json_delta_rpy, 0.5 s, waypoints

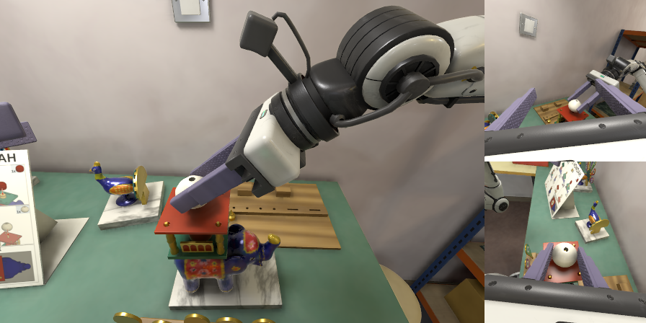R 392 -8 265, 34 66 -67, 89 -46 0, 51. L 379 143 380, 51 -86 -7, -78 -49 38, 128. Base. Camera 156 -22 463, 80 -21 -56, -25 -97 0

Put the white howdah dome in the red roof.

{"right": {"position": {"x": -0.2, "y": -0.4, "z": -18.1}, "rotation": {"roll": 0.1, "pitch": 0.0, "yaw": 0.0}, "grip": 0.32}, "base": {"forward": -0.1, "left": 0.0, "turn_left": 0.0}}
